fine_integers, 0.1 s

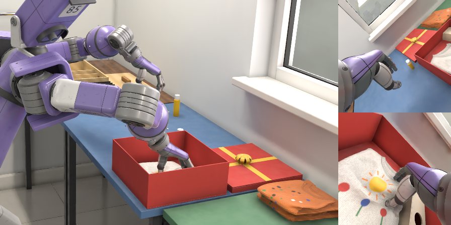R 482 -213 26, 0 -10 -99, 99 12 -1, 70, tips 16 4 125, 21 89 125, 4 90 125, -12 84 121. L 519 102 213, 0 0 -100, -98 21 0, 34, tips 15 -22 124, 21 -71 125, 4 -71 125, -13 -71 121. Base. Camera -182 -1581 753, 40 86 -32, 91 -40 6
48232,-21290,2602,20397,22932,-1181,6984,1588,443,12475,2118,8900,12534,435,8955,12533,-1205,8389,12114,51890,10190,21331,19718,-24454,-16,3398,1510,-2209,12447,2103,-7091,12522,406,-7122,12514,-1270,-7147,12139,0,0,0

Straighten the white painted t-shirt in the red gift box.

48283,-21422,3202,20407,22929,-1183,6596,1488,843,12475,2118,8700,12534,435,8755,12533,-1217,8383,12116,51897,10166,21328,19706,-24442,-11,3409,1502,-2299,12402,2099,-7104,12504,408,-7118,12497,-1267,-7153,12135,9,23,2
